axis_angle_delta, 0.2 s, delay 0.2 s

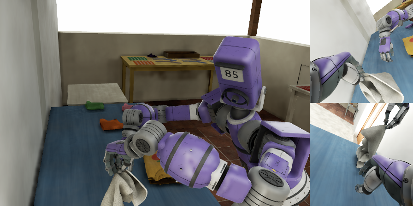R 506 -87 932, 0 0 -100, 42 91 0, 32, tips 15 23 124, 21 70 126, 4 70 125, -12 71 121. L 579 117 1083, 10 -18 -98, -48 85 -21, 0, tips 15 -44 123, 20 -57 126, 4 -53 124, -13 -49 122. Base. Camera 696 855 1560, -27 -91 -32, -96 27 5

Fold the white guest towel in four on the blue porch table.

right position: 0.0 0.0 0.0; gripper: 3.2; thumb: 0.0 0.0 0.0; index: 0.0 0.0 0.0; middle: 0.0 0.0 0.0; ring: 0.0 0.0 0.0
left position: 0.0 0.0 0.0; rotation: -0.50 -0.07 -0.86 0.1; thumb: 0.3 -2.2 -1.1; index: -0.1 1.9 -0.8; middle: 0.1 0.6 -0.3; ring: 0.0 -0.1 0.0
base: 0.0 0.0 0.0
